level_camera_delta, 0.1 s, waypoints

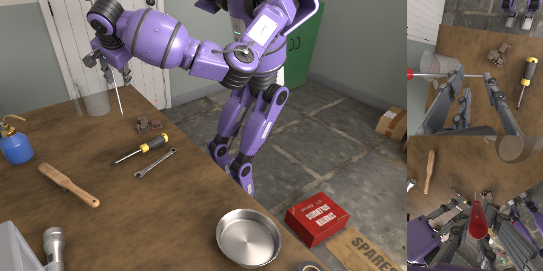R -304 274 893, 13 95 -28, 36 21 91, 19. L -260 380 815, -12 86 50, 84 36 -41, 33. Camera 612, 0 60 80, 100 0 0

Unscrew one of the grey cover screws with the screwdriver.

R505478490522532503481 L507505502491523513500
